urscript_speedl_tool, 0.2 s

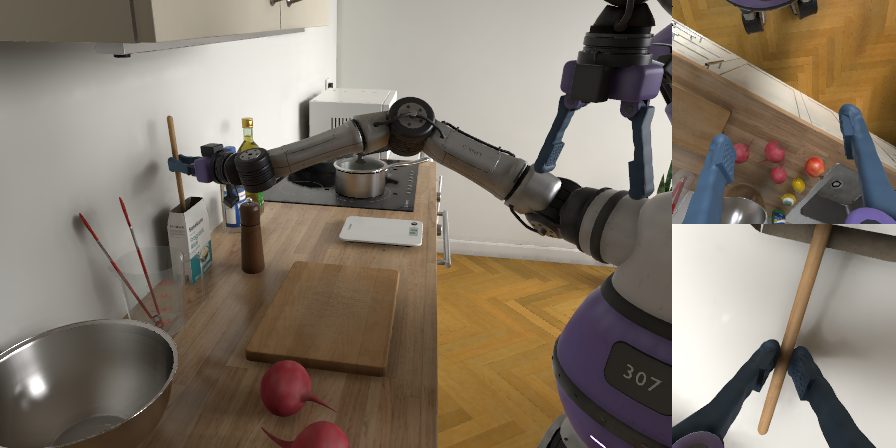R -335 299 1064, -86 8 50, -50 2 -87, 11. L 291 166 560, 0 100 0, 57 0 -82, 100. Camera 566, 0 38 92, 100 -1 0

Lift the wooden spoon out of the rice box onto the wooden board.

speedl(in_tool([-0.027, -0.003, -0.002, 0.00, 0.00, 0.00]), a=5) # right
rq_move(255) # right
speedl(in_tool([0.000, 0.000, 0.000, 0.00, 0.00, 0.00]), a=5) # left
rq_move(0) # left
